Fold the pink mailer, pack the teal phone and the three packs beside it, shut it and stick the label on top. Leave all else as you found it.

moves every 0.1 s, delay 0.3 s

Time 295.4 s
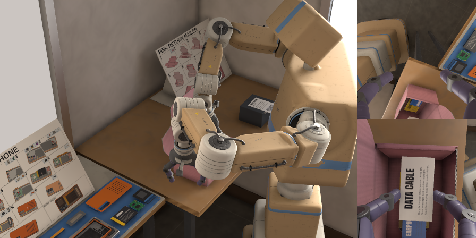C535 R530808661518595526583500444044t500469646i500530646e535706681 L504780568503598517401500517071t500544646i500456646e523707508

hold
hold
hold
R502512500
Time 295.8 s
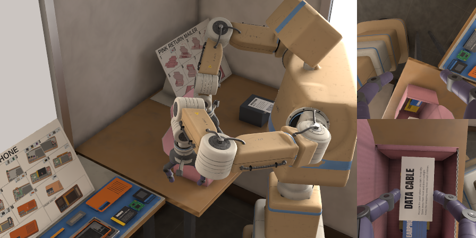C535 R530808662518595526583500444044t500469646i500530646e535707681 L504780568503598517401500517071t500544646i500456646e523707508

R501526500
R501531500
R502530500
R502523501
R501515501e500518500
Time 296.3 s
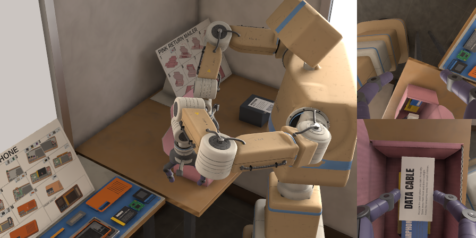C535 R530814662518595526583500444044t500469646i500530646e534711680 L504780568503598517401500517071t500544646i500456646e523707508

R501507501e500513502
hold
hold
hold
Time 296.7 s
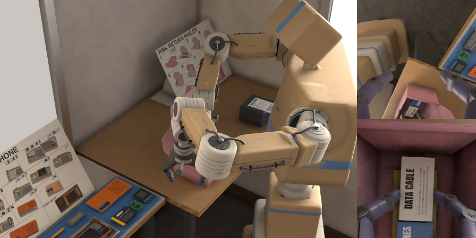C535 R530825661518595526583500444044t500469646i500530646e534721678 L504780568503598517401500517071t500544646i500456646e523707508

Rt500506499i500492499
Rt500499500i500499500
Rt500498500i500502500
Rt500496500i500504500
Rt500494500i500506500
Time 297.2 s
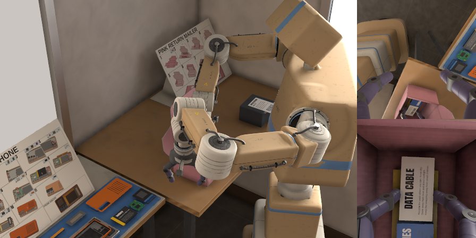C535 R530826661518595526583500444045t500469646i500531646e534722679 L504780568503598517401500517071t500544646i500456646e523707508

hold
hold
Rt500499500
R501491501
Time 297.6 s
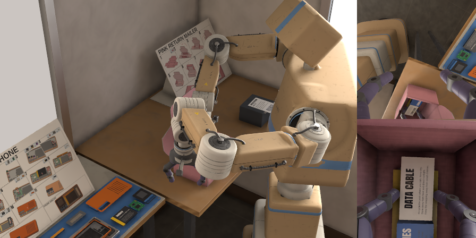C535 R530826661518595526583500444052t500465646i500534646e534722679 L504780568503598517401500517071t500544646i500456646e523707508

R501475501
R503460500
R505451498
R507454497e505462501
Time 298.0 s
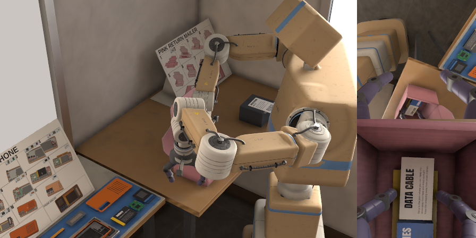C535 R530824661518595526583500444059t500462646i500537646e534721679 L504780568503598517401500517071t500544646i500456646e523707508

R508466496e506466495
R507479497e504481496
R504491499
hold
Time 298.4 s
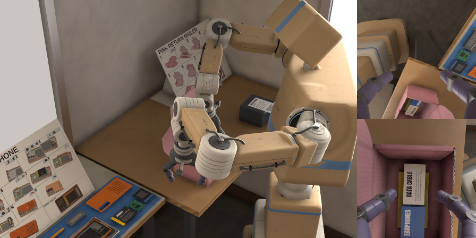C535 R531806661517595526583500444059t500462646i500537646e535706682 L504780568503598517401500517071t500544646i500456646e523707508

hold
hold
B499501497
B495502486
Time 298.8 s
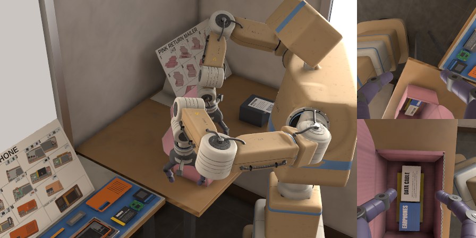C535 R533800659517595526583500444059t500462646i500537646e536701681 L504780568503598517401500517071t500544646i500456646e523707508

B489505471
B483508458
B478511445
B475513436
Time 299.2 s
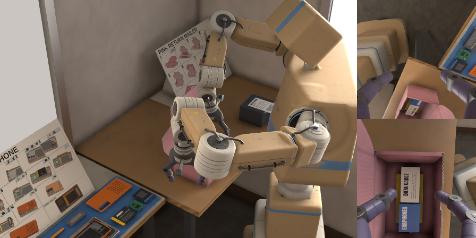C535 R534800660518595525582500443059t500462646i500537646e538701682 L503780569504598517402500519071t500544646i500456646e522707509

B474513432
B473513430
B473514430
B475513435
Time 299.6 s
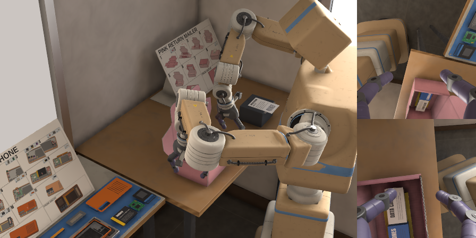C535 R552800665522595522572500430059t500462646i500537646e559701686 L508780580506598517406500534071t500544646i500456646e515707517

B479511444
B483508457
B487506469
B493503483
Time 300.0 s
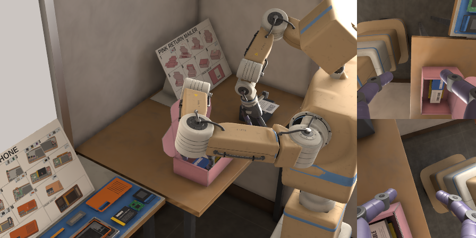C535 R576800666526595517556500417059t500462646i500537646e587701685 L514780593510598515415500553071t500544646i500456646e509707530

hold
hold
hold
hold
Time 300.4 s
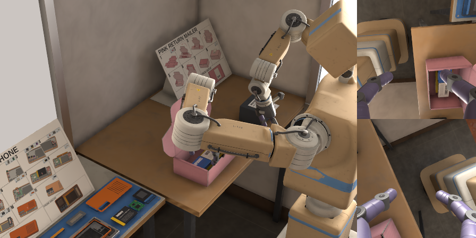C535 R587800665527595515547500412059t500462646i500537646e600701683 L518780598511598514421500561071t500544646i500456646e507707537

hold
R502502500e500508502 L502501500e499506502
R501509500e500522506 L501508500e499515503
R501516500e500534508 L501517500e499521503
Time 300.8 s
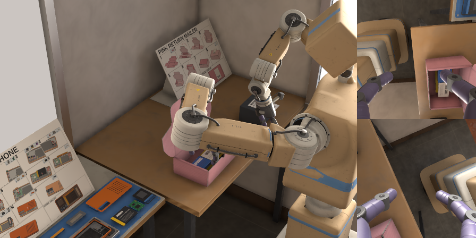C535 R587800665528595515547500412059t500462646i500537646e600701683 L518780598511598514421500561071t500544646i500456646e507707536

R502522500e500539508 L502523500e499523502
R502524500e500538506 L502523500e499523502
R502522500e499533504 L502520500e500521502
R502519500e499525502 L502518500e499521501
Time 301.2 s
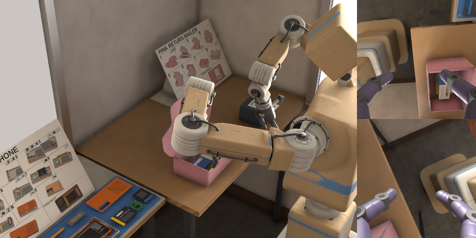C535 R586805665528595514547500412059t500462646i500537646e600709685 L518784598511598514421500561071t500544646i500456646e507712537

R502515500e499518500 L502515500e500518502
R501507500e500510500 L501507500e500511502
hold
hold
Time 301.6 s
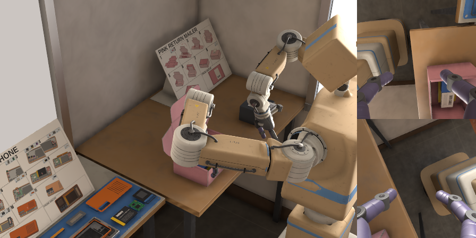C535 R587815665528595514547500412059t500462646i500537646e600724687 L518794598511598514421500561071t500544646i500456646e506722537

hold
hold
R492491507498498503500t500502500i500498500e504486502 L492492508502499500500t500498500i500503500e502491504
R481481515496496507500t500505500i500495500e510470504 L481483518504498500500t500488500i500512500e504480506
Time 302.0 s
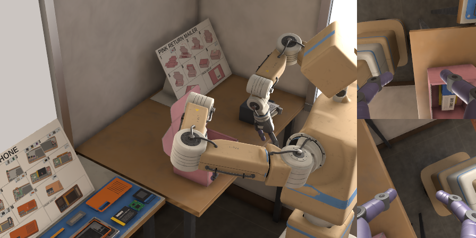C535 R587817665527595515547500412059t500462646i500537646e600726688 L518796598511598514421500561071t500544646i500456646e506725537

R472472523495494510500e516460505 L471476527505497500500i500512500e508471513
R465466528493492512500t500505500i500495500e520464507 L464472532506495500500t500493500i500507500e511469519
R462463530492492513500t500501500i500499500e521474510 L460469535508495500500t500493499i500512498e511476524
R461463530493492513500t500507499i500489498e518485511 L459468535508495500500t500497500i500504500
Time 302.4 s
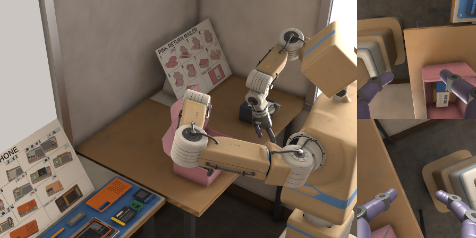C535 R582813668523597513550500413056t500464646i500536646e602719689 L514793602511598517420499560066t500541646i500459646e507720538

R460463531493492514500t500502500i500498500 L458468536508495500500t500491498i500513497
R462464530493492514500t500507499i500490498 L461472535507495500500t500500501i500499501
R461463531493492514500t500499501i500503501 L469482532507496501500e520503550
R461464530493491513500 L481495528506497501500e515512539
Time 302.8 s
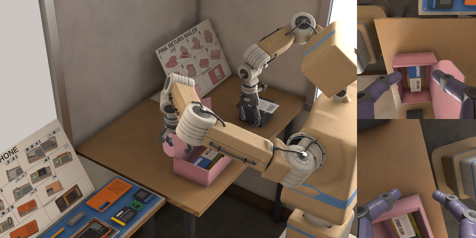C535 R565798681503600503560501420047t500468646i500531646e611707692 L496780617511596527416494554043t500531645i500471645e512710548

R461464529493491513500t500497501 L493507518503498501500e507514523
R461467528493492514500 L503515508e498513507
R465477521494494513500 L506511502e496508500
R472492512496495510500 Le498506501
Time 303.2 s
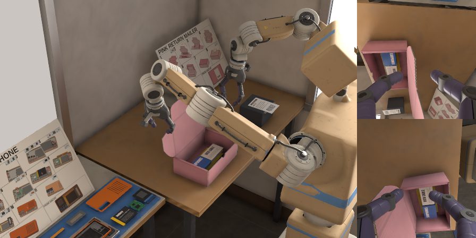C535 R546783694484598491569504428040t500471646i500528646e613704693 L482773631510593537413490548042t500530646i500471646e520710568

R484506502498497506500
R495514495
R501510495 L503499498
hold
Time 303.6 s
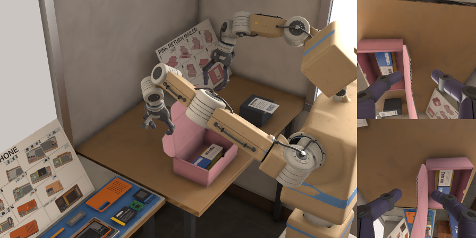C535 R530773703470593479575510435043t500470646i500530647e605710687 L482777634509592537413489548043t500530646i500471646e519712568

hold
hold
R502500499
L503500498
